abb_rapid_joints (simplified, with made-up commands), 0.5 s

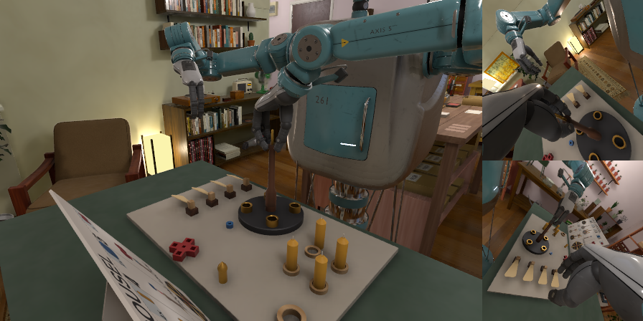R joints 58 73 -35 120 103 -76 -22, 407 -268 229, 0 0 -100, 42 91 0, 35, tips 15 22 124, 21 72 125, 4 72 125. L joints 107 32 -99 114 102 -46 -10, 395 1 193, 1 0 -100, -3 100 0, 12, tips 16 -33 124, 24 -60 126, 6 -58 125. Torso joints 299. Base. Camera 842 392 382, -63 -69 -36, -74 68 -2
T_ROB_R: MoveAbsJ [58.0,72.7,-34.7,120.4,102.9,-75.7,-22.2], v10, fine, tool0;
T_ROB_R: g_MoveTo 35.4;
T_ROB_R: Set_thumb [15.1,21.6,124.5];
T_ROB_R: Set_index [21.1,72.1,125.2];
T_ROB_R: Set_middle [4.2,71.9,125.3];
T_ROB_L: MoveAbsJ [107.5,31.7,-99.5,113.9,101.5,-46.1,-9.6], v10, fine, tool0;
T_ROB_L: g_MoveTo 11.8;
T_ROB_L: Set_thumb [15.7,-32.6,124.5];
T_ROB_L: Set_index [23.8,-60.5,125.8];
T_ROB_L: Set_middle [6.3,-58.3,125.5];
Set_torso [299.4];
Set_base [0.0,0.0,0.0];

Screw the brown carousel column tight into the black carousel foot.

T_ROB_R: MoveAbsJ [57.9,72.7,-34.8,120.6,102.8,-75.6,-22.1], v10, fine, tool0;
T_ROB_R: Set_thumb [15.2,21.3,124.5];
T_ROB_R: Set_index [21.0,71.3,125.6];
T_ROB_R: Set_middle [4.2,72.1,125.3];
T_ROB_L: MoveAbsJ [96.0,16.6,-86.3,86.2,124.2,-84.1,-77.0], v300, fine, tool0;
T_ROB_L: g_MoveTo 0.0;
T_ROB_L: Set_thumb [16.0,-38.2,122.5];
T_ROB_L: Set_index [22.9,-55.8,124.4];
T_ROB_L: Set_middle [5.9,-55.0,124.2];
Set_torso [300.7];
Set_base [0.1,0.0,0.0];
